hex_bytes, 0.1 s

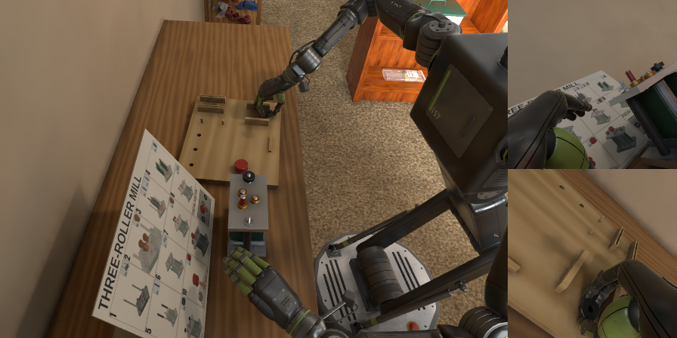R 93 801 978, 0 100 1, -100 0 -1, 21, tips 15 29 124, 23 65 125, 5 65 125, -9 40 59, -21 40 53. L 29 732 359, -54 60 59, 48 80 -36, 96, tips 15 12 123, 21 -106 124, 4 -106 125, -13 -107 122, -28 -104 102. Base. Camera 839, 4 74 67, 100 -5 0

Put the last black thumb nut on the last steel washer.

7FE7FE78F800800800EE08007E480D80480E8077FC80E803800800800800800800800800800800800800000800800800800800800800800800800800800800800800800800800
